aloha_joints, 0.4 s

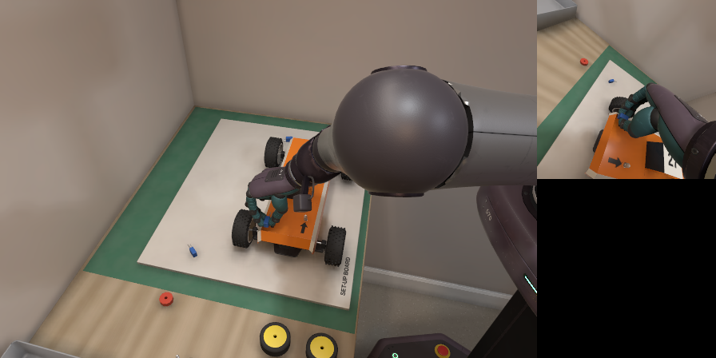R joints -15 71 -52 118 142 49 -109, 472 -207 130, 4 -2 -100, 92 -39 4, 5, tips 15 35 124, 23 55 126, 6 56 125, -10 43 56, -22 42 50. Torso joints 856. Base. Camera 497 334 759, -4 -72 -69, -100 8 -2
[-0.269, 1.242, -0.914, 2.061, 2.481, 0.860, -1.910, 0.05, 0.015, 0.035, 0.124, 0.023, 0.055, 0.126, 0.006, 0.056, 0.125, -0.010, 0.043, 0.056, -0.022, 0.042, 0.050, 0.856, 0.000, 0.000, 0.000]

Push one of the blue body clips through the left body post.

[-0.241, 1.273, -0.905, 2.066, 2.490, 0.909, -1.944, 0.00, 0.016, 0.051, 0.118, 0.021, 0.046, 0.122, 0.005, 0.049, 0.122, -0.010, 0.043, 0.056, -0.022, 0.042, 0.050, 0.855, 0.000, 0.000, 0.000]
